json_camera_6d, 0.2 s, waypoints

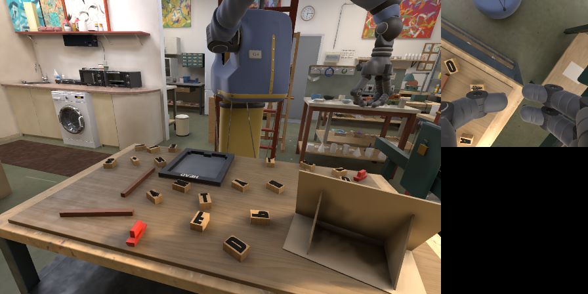R 566 -159 817, -3 93 36, 97 -6 23, 16, tips 0 -20 159, 15 18 160, -15 18 160. Base. Camera 1266, 3 -93 -36
{"arm": {"position": [0.566, -0.159, 0.817], "rotation": [-0.235, -0.360, 0.903, 0.971, -0.057, 0.230], "gripper": 0.016, "thumb": [0.000, -0.020, 0.159], "index": [0.015, 0.018, 0.160], "middle": [-0.015, 0.018, 0.160]}, "base": [0.000, 0.000, 0.000]}

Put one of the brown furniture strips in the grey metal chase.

{"arm": {"position": [0.558, -0.151, 0.815], "rotation": [-0.218, -0.361, 0.907, 0.975, -0.052, 0.214], "gripper": 0.017, "thumb": [0.000, -0.020, 0.158], "index": [0.015, 0.019, 0.160], "middle": [-0.015, 0.019, 0.160]}, "base": [0.000, 0.000, 0.000]}
